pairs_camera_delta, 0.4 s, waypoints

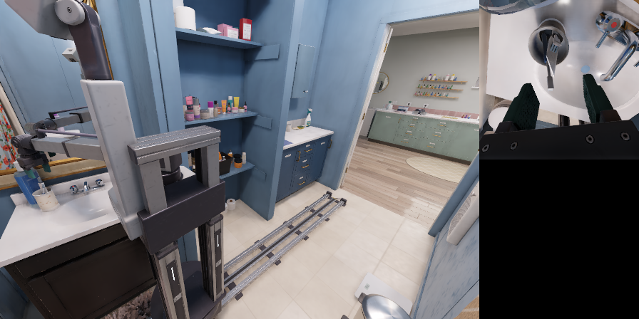R -1109 74 993, -3 91 42, 28 -40 88, 59. Base. Camera 754, 3 -91 -42

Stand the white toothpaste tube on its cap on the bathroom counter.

position x=-13 y=+2 z=-6 rotation rx=-0.1 ry=+0.5 rz=+0.4 grip=-3 | base forward=+0 left=+0 turn_left=+0.0
